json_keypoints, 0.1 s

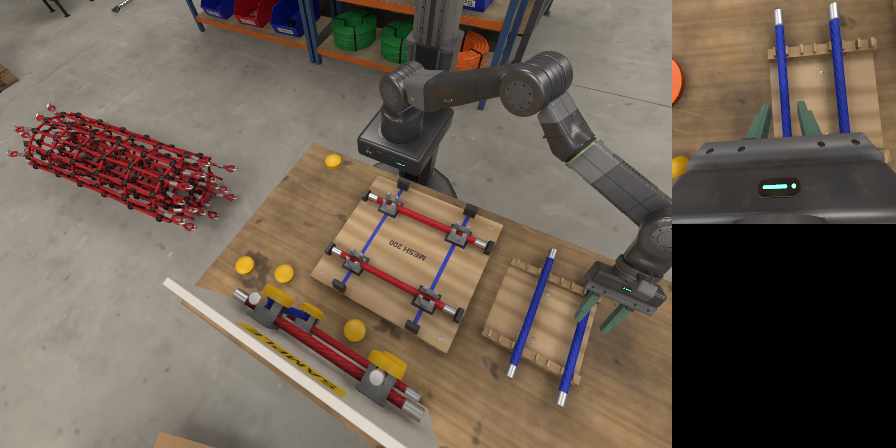R 496 665 67, 54 1 -84, 1 -100 0, 38. Base. Camera 887 381 817, -37 -37 -85, -54 83 -12
{"arm": {"points": [431.3, 664.4, 167.5, 495.9, 694.2, 66.6, 496.7, 636.3, 66.7]}, "base": [0.0, 0.0, 0.000]}

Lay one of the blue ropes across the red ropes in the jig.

{"arm": {"points": [433.4, 664.5, 158.9, 498.0, 694.3, 58.0, 498.9, 636.5, 58.1]}, "base": [0.0, -0.1, 0.000]}
